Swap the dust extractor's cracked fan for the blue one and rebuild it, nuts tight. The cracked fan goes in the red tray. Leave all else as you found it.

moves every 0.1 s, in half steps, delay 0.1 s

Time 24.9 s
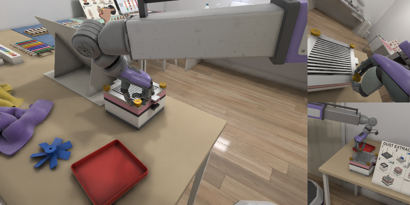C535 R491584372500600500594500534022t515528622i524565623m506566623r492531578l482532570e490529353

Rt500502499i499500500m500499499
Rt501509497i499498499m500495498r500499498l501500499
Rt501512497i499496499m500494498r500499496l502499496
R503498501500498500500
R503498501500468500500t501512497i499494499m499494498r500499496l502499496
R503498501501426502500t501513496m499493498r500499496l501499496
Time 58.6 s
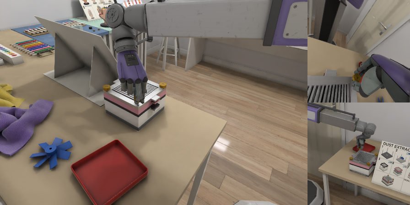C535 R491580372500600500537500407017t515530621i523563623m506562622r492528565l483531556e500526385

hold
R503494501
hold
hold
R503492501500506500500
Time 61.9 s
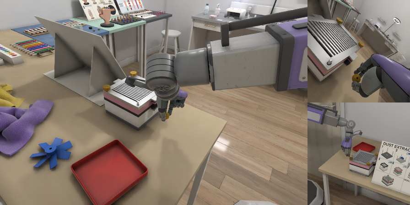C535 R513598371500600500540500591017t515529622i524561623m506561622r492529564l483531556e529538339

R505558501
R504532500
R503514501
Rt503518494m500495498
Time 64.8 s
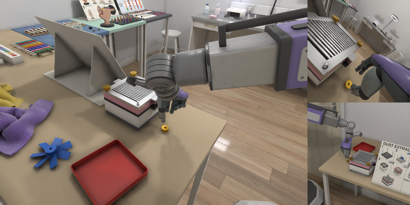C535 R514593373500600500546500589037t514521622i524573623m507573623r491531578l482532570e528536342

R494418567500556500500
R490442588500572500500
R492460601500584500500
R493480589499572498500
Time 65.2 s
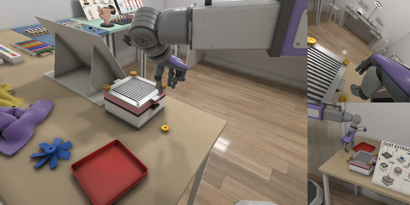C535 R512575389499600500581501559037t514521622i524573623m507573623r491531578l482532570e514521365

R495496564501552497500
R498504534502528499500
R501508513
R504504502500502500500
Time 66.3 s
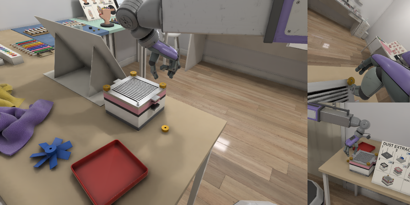C535 R511575400500600500596500529037t514521622i524573623m507573623r491531578l482532570e508522378

R502522499
R503534501
R503538501
R503528501
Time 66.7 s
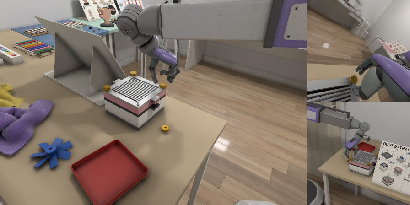C535 R511580400500600500596500529037t514521622i524573623m507573623r491531578l482532570e508526378

R502516499
R502506499
hold
R503498501
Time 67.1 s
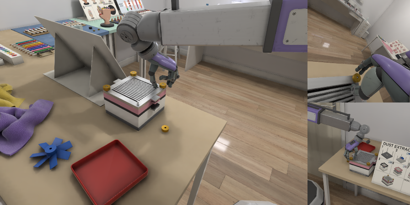C535 R511584400500600500596500529037t514521622i524573623m507573623r491531578l482532570e508530378

hold
Rt501502500i500496500m500498500
Rt501506500i500492500m500494500
hold
Rt500505500i500492500m500494500
Rt500504500i500492499m500494500
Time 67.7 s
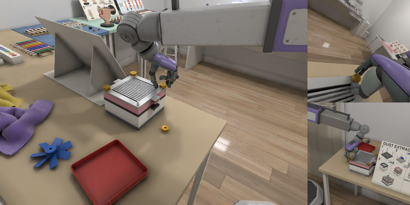C535 R511584400500600500596500529028t515525622i524567623m507568623r491531578l482532570e508529378

Rt500504500m500494500
Rt500505500i500499500m500494500
Rt500505498i499496499m500497498
Rt501516494i498491498m499493496r500499497l501500498
Rt502520492i498487497m499490495r500499496l502499496
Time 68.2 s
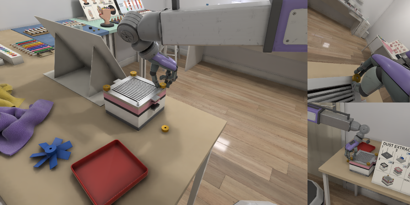C535 R512584400500600500596500529020t515529622i524563623m507563623r491531578l482532570e508529378

Rr500499496
Ri498487497m500490496r500499496l502499496
R502496499500498500500t503519493r500499496l501499496
R502496499500484500500r500499496l501499496
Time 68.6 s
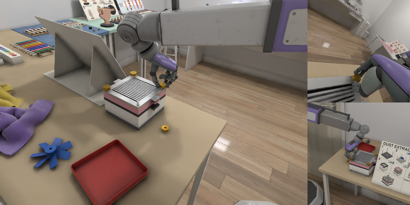C535 R512584400500600500596500529017t515530622i525562623m506562622r491530574l483531565e508530378

R502498499500470500500t503522491i497487496m499489495r500499496l501499496
R503498498501462502500t503525490i497485496m499488495r500499496l501500497
R503496498501462502500t503527488i497484495m499487494r500499496
R503496498500462500500t502526489i497483495r500499496l500501498
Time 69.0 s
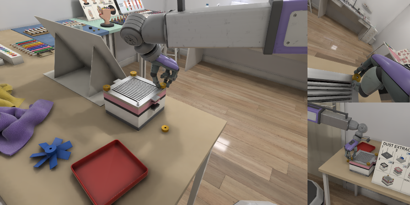C535 R512584400500600500587500549017t517530622i525562623m506561622r492529570l484530560e511529374

R503498498500462500500i496483495r500500496
R503496498500462500500t501526489r500500496l500501498
R504496500500462500500
R504498500500462500500
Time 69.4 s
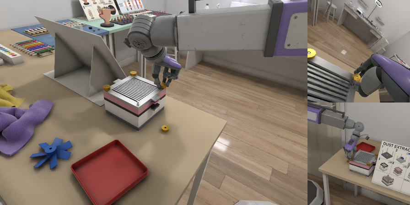C535 R512584400500600500571500571016t518531622i524562623m506561622r492528566l483531557e517529369

R503498498500462500500t499526489m500488495r500500497
R503498498500462500500
R504498500500462500500
R504498500500460500500
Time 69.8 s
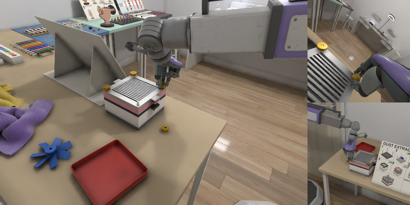C535 R512584400500600500549500587016t518531622i524562623m506561622r492528565l483531556e523529365

R504498500500464500500
R504498500501478502500
Rt498526489m499489495r500501498
R503498498500498500500
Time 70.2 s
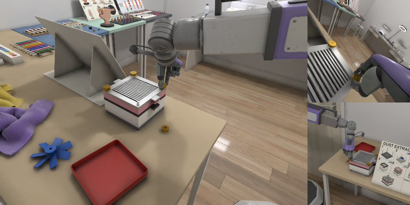C535 R512584400500600500530500596016t518530622i524562623m507561622r492528565l483531556e530529363

hold
hold
R504498500498454501500
R504498500498408501500t497526489
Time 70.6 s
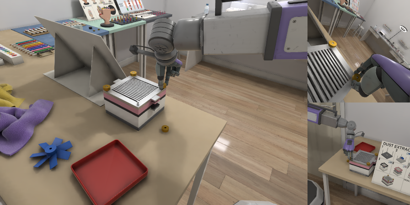C535 R511584400500600500526500597016t517531622i524562623m506561622r492529564l483531556e530529363

R506498499500388500500
R506498499500388500500
R506498499498394501500
R507498500499402503500
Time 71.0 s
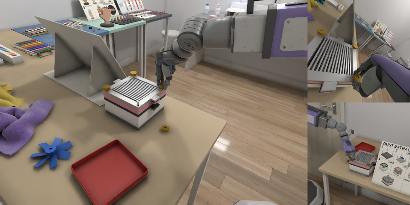C535 R511584400501600499449501586016t514531621i524562623m506562623r492529564l483531556e548528365

R507498500499406503500t501525489m500486494
R505498501499408503500
R507498503499404503500
R505498504498396501500
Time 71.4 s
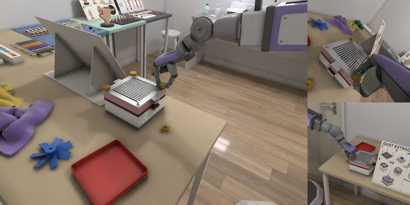C535 R511584400501600500406501534016t513531621i524561623m506563623r492529564l483531556e558528377

R504498502498390501500
R502498503498386501500
R502498503498386501500
R502498503497386499500
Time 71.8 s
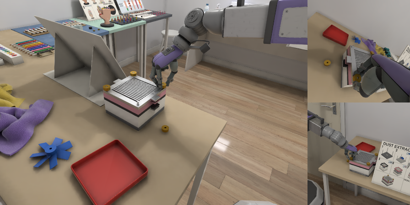C535 R512584400500600501410501456016t513531621i524561623m506562623r492529564l483531556e554528396

R502498503497386499500t503526489
R500498504497388499500
R499498503499386498500
R499498503499386498500
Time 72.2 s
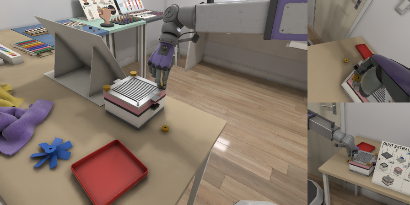C535 R512584400499600501472500404016t514531621i524561623m506562623r492529564l483531556e538529410

R499496503499400498500
R498496501499442498500
R498498501499480498500
hold
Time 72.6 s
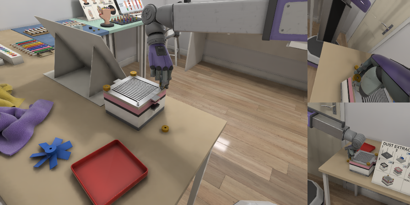C535 R512584400500600500527500404016t514531621i524561623m506562623r492529564l483531556e521529410

hold
R500496500500504500500t501517493i498490497m500491496r500500499
R500494500500514500500t500504499i500498499m500498499r500500499
R501496502500550500500t500499500i500501500m500501500r499500500l499500500
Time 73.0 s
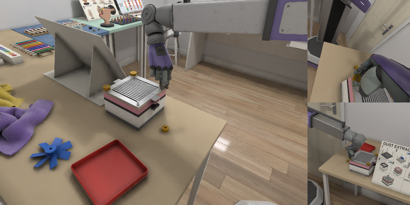C535 R512584400500600500526500403017t514530622i524562623m506562623r492529564l483531556e520530411

R501496502500588500500r499500500l499500500
R500496500500606500500t500499500i499499500m500500499r500500499l501500500
R502496499501608502500i499499500m500500499r501500500l501500500
R503498501501610502500t500497499i499502500m500503499
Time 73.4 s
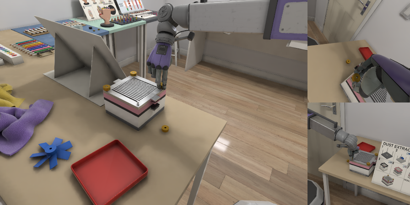C535 R511583400501600500465500406021t514528622i524564623m506564623r492529564l483531556e533529411

R503498501501610502500t501494500i499508500m500508500r500500503l500501504
R503498501501610502500t501495500i499509499m500506500l499500506
R504498500501612502500t501498501i500505500m500503501r499501509l499500508
R504498500501610502500t500501500i500501500l500500510
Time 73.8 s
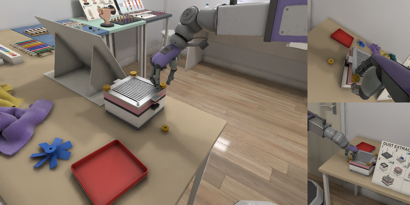C535 R511583400501600500408501461033t515523622i523572623m506571622r492529567l482532560e551528400

R503498498501608502500r499501505
R502498499504604502500t500501500i500499500r500501503l500501504
R502498499504598502500r500501503l500501502
R501498497503596501500l500501502
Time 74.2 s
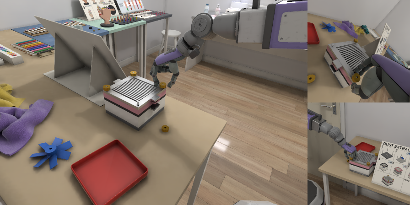C535 R512583400501600499407501537031t515524622i523571623m506570623r492530575l482532568e558528382

R501498497502596499500r499501502l500501502
R500498500503598498500
R501498502503604498500
R501498502503610498500l500500501
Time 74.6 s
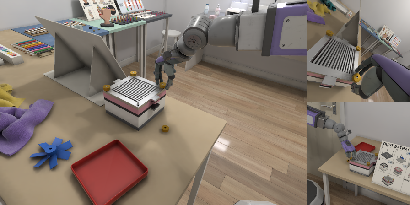C535 R512583400500600498463502593031t515524622i524571623m506570623r491531578l482533569e547527365

R501498502503608498500
R501498502503610498500
R500498500502610499500
R500498500501610497500l501500501
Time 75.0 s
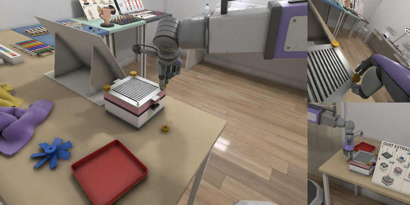C535 R511583400498600500541501591031t515524622i524571623m506570623r491531578l481532570e527528364

R501500502500608496500
R501500502498610497500
R501500502499610498500
R501498502499590498500
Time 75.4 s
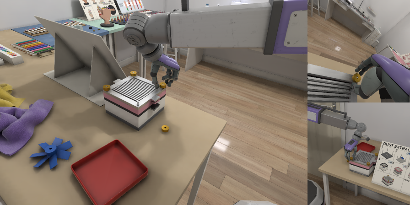C535 R511584400499600500590501544031t515524622i524571623m506570623r491531579l482532570e513529372

R503498501498548497500
hold
hold
hold
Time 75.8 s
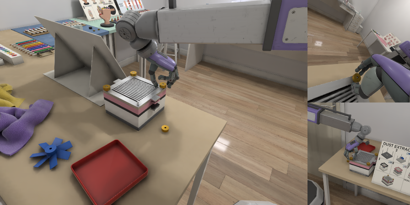C535 R511584400500600500599500514031t515524622i524571623m506570623r491531579l482532570e507529382

Rt500503500i500497500m500496500
Rt500505500i500495500m500494500
hold
Rt500504500i500495500m501494500
Rt500504500i500495500m501494500
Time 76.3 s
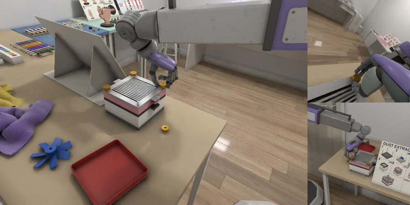C535 R511584400500600500599500514022t515529622i524566623m506565623r491531579l482532570e507529382

Rt500499500i500495500m500499500
Rt500504499i500498500m500497499
Rt501512496i499495499m499493497r501499496l501500498
Rt502516494i499493498m499491496l502499496
Rt502515495r500499496
R501498502500480500500t502515495i499492498m500491496r500499496l502499496
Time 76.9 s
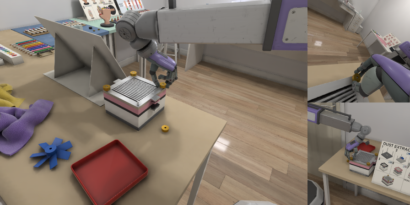C535 R511584400500600500599500514018t515530622i524564623m506563623r492531576l482532568e507529382

R503498501500438500500r500499496l501499496
R503498501501404502500r500499496l501499496
R503496501501390502500t501516495m500490497r500499496l501499496
R501498502501390502500t501518494i498491498m500490496r500499496l501500496
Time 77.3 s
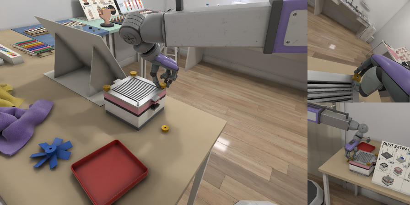C535 R511584400500600500586500551017t516531622i524563623m506562623r492530572l483530563e512529373

R501498502501390502500t501520493i498490498m500489496r500499496
R503498501501390502500t502521492m500488495r500499496
R502498499501390502500r500499496l500500498
R502498499501392502500r500500496
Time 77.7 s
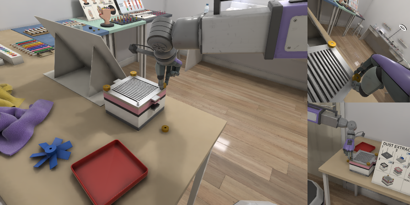C535 R512584400500600499521500598017t516530622i524562623m506562623r492528568l484530559e532528363

R502498499499390503500
R502498499499396503500
R503498501499402503500
R503498501499406503500t501521492r500500497l500501500
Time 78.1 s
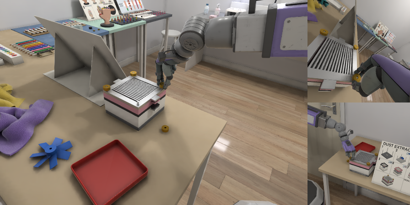C535 R511584400501600500446501584017t516531622i524562623m506562623r492528566l483530557e551528367

R503498501498408501500
R503498501498410501500
R502498499497404502500
R502498499497396502500
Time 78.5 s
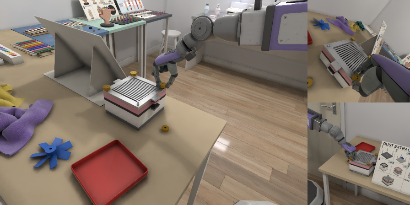C535 R511584400501600501405501531016t516531622i524562623m506562623r492528564l483531556e558528380

R503498501496392500500
R503498501497388499500
R503498501497388499500
R503498501496388500500
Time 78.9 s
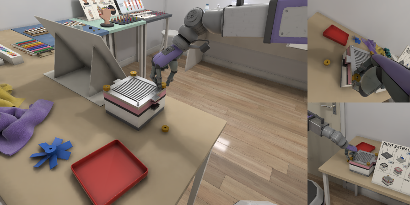C535 R511584400500600502415501447016t516531622i524562623m506562623r492528564l483531556e549528402

R503498501496388498500
R503498501496390498500
R501498502498390497500
R501498502498390497500
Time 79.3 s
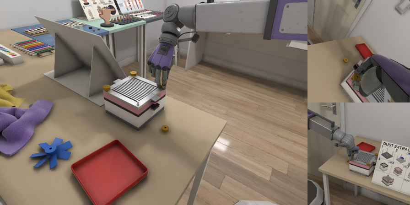C535 R511584400499600501471501404016t516531622i524562623m506562623r492528564l483531556e535529411

R501496502498418497500
R501496502498462497500
hold
hold
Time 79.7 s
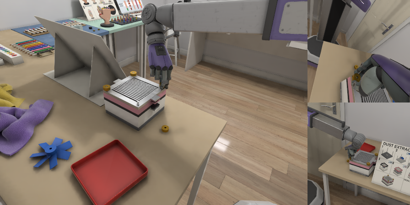C535 R511584400499600500527501404016t516531622i524562623m506562623r492528564l483531556e520529410

R503496501499504498500t499515495i499493499m500492497
R503496501499514498500t500504499i500498500m500498499r500500499
R503496501500550500500t500499500i500501500m500501500r500500501
R503496501500588500500r499500500
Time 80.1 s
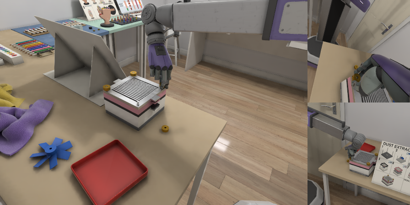C535 R511583400500600500524500403017t516530622i525563623m507562624r492528564l483531556e521529411

R503496501500606500500t501499500i499501500m500500499r500500499
R503496501498608501500m500500499r500500499
R503496501498610501500t501497500i500503500m500502500
R502496499501610502500t500494500i500509500m500507500r500500503l500500502
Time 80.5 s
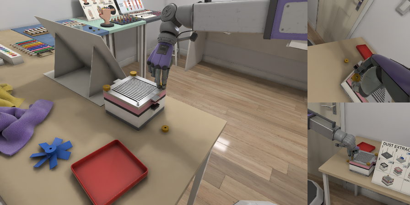C535 R511583400501600500455501410022t516528622i524565623m507565623r492528564l483531556e538529410

R502498499501610502500t499495500i499509499m500507499r499501506l500499506
R503498498501610502500t499498500i499504499m500504499l500500506
R503498498501610502500i500499500r499502509l500501509
R503498498501608502500l500501506
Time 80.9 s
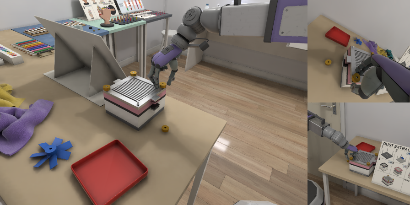C535 R511583400501600500404501471034t516524622i523573623m507572623r492529570l483530561e554528396

R502498499501604502500r500502506l500501503
R501496497503600501500l500501502
R501498497503596501500l500501504
R499498498503594501500
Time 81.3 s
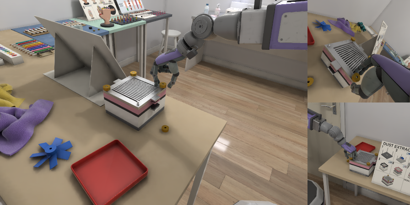C535 R512583400501600499411501545032t515524622i524571623m507571623r491531577l482532566e558527377

R499498498503598501500
R500498500502604499500
R500498500502608499500
R498498501503612498500
